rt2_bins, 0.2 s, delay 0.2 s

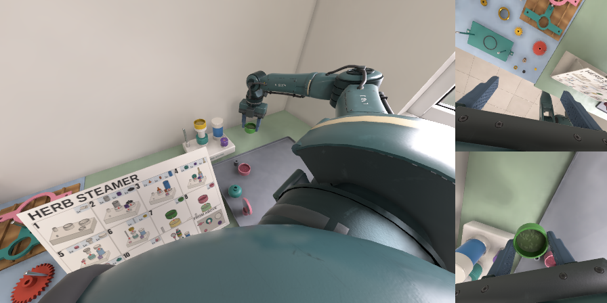R 442 -530 148, 1 0 -100, -93 -37 -1, 55. L 438 367 434, 0 0 -100, 0 -100 0, 110. Base. Head -43 46. Camera 88 -55 578, 51 -48 -72, -68 -73 0

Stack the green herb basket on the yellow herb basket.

0 150 153 143 128 128 128 137 128 128 128 128 128 128 0 128 128 128 128 128
